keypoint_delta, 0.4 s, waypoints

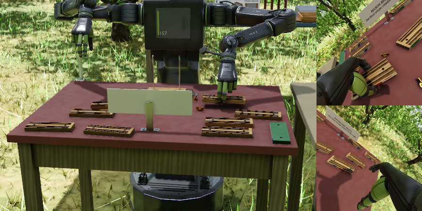R -307 406 1906, 0 100 -1, -15 -1 -99, 96, tips 15 -12 123, 23 106 124, 6 106 125, -10 40 66, -21 39 60. L 247 577 1768, -2 100 2, 15 -1 99, 50, tips 15 -15 124, 24 -80 125, 7 -80 125, -10 -40 61, -21 -40 55. Base. Camera 616, -1 32 95, 100 2 0

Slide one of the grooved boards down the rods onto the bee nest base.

R500500500499500501499500501t500500500i500500500m500500500r500500500l500500500 L442441534498501485502500514t501480496i499510499m499510498r500499496l500499497 B500500500
